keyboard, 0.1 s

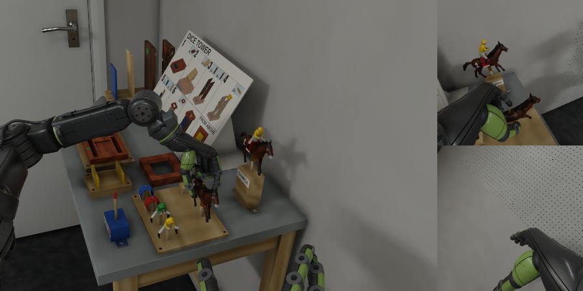R 74 347 334, 8 -14 99, 93 -34 -12, 96, tips 15 -12 123, 21 106 124, 4 106 125, -13 107 122, -28 104 102. L 22 572 760, 20 89 -42, -90 0 -43, 21, tips 15 -21 124, 15 -72 125, 6 -43 74, -10 -40 66, -21 -39 60. Camera 655, 5 51 86, 100 -10 0

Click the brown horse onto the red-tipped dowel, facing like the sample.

L> x4 thumb 0 -5 0 index 0 4 0
